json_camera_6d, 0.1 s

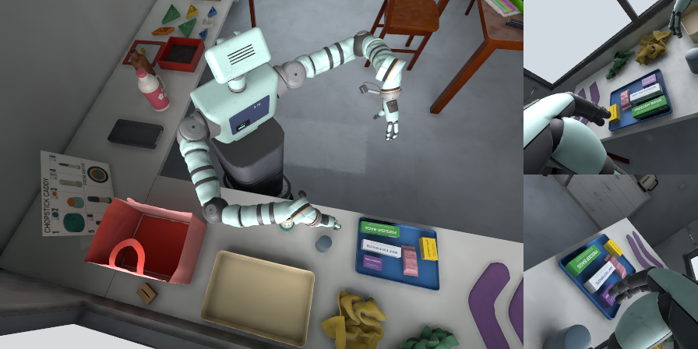R 234 189 952, 7 41 91, 98 13 -14, 76, tips 13 -5 105, 18 83 105, 4 84 105. L 438 -170 915, 8 42 91, -31 -85 42, 81, tips 13 10 103, 18 -89 104, 3 -90 105. Base. Camera 1183, -7 -42 -91
{"right": {"position": [0.234, 0.189, 0.952], "rotation": [0.176, -0.901, 0.396, 0.982, 0.130, -0.140], "gripper": 0.076, "thumb": [0.013, -0.005, 0.105], "index": [0.018, 0.083, 0.105], "middle": [0.004, 0.084, 0.105]}, "left": {"position": [0.438, -0.170, 0.915], "rotation": [-0.949, 0.311, -0.062, -0.307, -0.855, 0.419], "gripper": 0.081, "thumb": [0.013, 0.010, 0.103], "index": [0.018, -0.089, 0.104], "middle": [0.003, -0.090, 0.105]}, "base": [0.000, 0.000, 0.000]}

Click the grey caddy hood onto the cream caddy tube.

{"right": {"position": [0.233, 0.192, 0.954], "rotation": [0.184, -0.900, 0.395, 0.980, 0.137, -0.144], "gripper": 0.076, "thumb": [0.013, -0.006, 0.104], "index": [0.018, 0.083, 0.105], "middle": [0.004, 0.084, 0.105]}, "left": {"position": [0.437, -0.171, 0.914], "rotation": [-0.949, 0.311, -0.062, -0.307, -0.855, 0.419], "gripper": 0.081, "thumb": [0.013, 0.010, 0.103], "index": [0.018, -0.089, 0.104], "middle": [0.003, -0.089, 0.105]}, "base": [0.000, 0.000, 0.000]}
